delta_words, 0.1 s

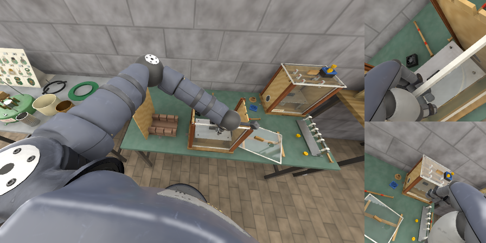R 491 146 220, 0 100 0, 36 0 93, 96, tips 15 -12 123, 21 106 124, 4 106 125, -13 107 122, -28 104 102. L 191 557 311, -2 99 -13, -16 -13 -98, 0, tips 16 -34 126, 21 -49 122, 5 -48 121, -12 -74 122, -27 -76 109. Base. Head 21 56. Camera 1528, 0 83 55, 100 0 0

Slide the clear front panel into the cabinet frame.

R near 1 L down 4 tipaway 0t501470489i498515491m500512491r500500500l500500500 B500500500 E499500
